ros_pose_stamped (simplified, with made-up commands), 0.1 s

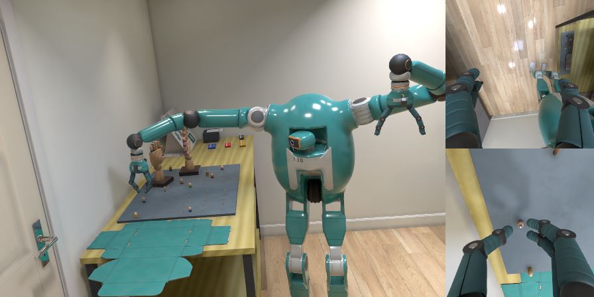R 314 -755 922, -1 -2 -100, -13 99 -1, 22, tips 0 -20 145, 12 20 147, -12 19 146. L 368 348 1178, 0 0 -100, 0 -100 0, 126, tips 0 75 145, 12 -74 147, -12 -74 147. Base. Camera 1898 181 1560, -92 -30 -26, -28 95 -11
right_pose: {position: {x: 0.3140, y: -0.7553, z: 0.9218}, orientation: {x: 0.067, y: -0.998, z: 0.008, w: 0.008}}
right_gripper: {position: 0.0222}
right_thumb: {thumb_x: 0.0000, thumb_y: -0.0201, thumb_z: 0.1454}
right_index: {index_x: 0.0115, index_y: 0.0195, index_z: 0.1466}
right_middle: {middle_x: -0.0115, middle_y: 0.0189, middle_z: 0.1464}
left_pose: {position: {x: 0.3679, y: 0.3485, z: 1.1776}, orientation: {x: 1.000, y: -0.001, z: -0.001, w: 0.002}}
left_gripper: {position: 0.1261}
left_thumb: {thumb_x: 0.0000, thumb_y: 0.0751, thumb_z: 0.1454}
left_index: {index_x: 0.0115, index_y: -0.0741, index_z: 0.1465}
left_middle: {middle_x: -0.0115, middle_y: -0.0741, middle_z: 0.1465}
base: {forward: 0.0000, left: 0.0000, turn_left: 0.000}

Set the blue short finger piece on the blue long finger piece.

right_pose: {position: {x: 0.3155, y: -0.7554, z: 0.9192}, orientation: {x: 0.068, y: -0.998, z: 0.008, w: 0.008}}
right_gripper: {position: 0.0219}
right_thumb: {thumb_x: 0.0000, thumb_y: -0.0193, thumb_z: 0.1456}
right_index: {index_x: 0.0115, index_y: 0.0194, index_z: 0.1467}
right_middle: {middle_x: -0.0115, middle_y: 0.0190, middle_z: 0.1464}
left_pose: {position: {x: 0.3680, y: 0.3484, z: 1.1774}, orientation: {x: 1.000, y: -0.001, z: -0.001, w: 0.002}}
base: {forward: -0.0002, left: 0.0000, turn_left: 0.000}
